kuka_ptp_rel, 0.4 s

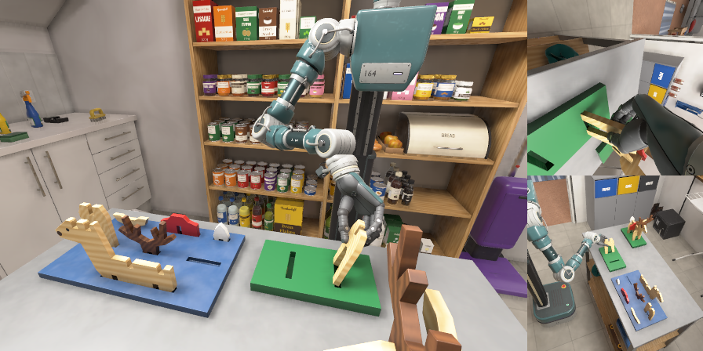R joints 17 30 -43 109 24 -56 -73, 525 -46 96, 79 -18 -59, -9 91 -40, 7, tips 13 35 124, 21 58 126, 4 57 124, -13 54 122, -28 54 110. Torso joints 828. Base. Camera 959 -106 425, -87 -27 -41, -29 96 0

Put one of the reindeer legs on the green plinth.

PTP_REL {A1 2.91, A2 0.60, A3 -1.37, A4 -0.16, A5 2.90, A6 -3.50, A7 -2.26}
GRIP(0.0)
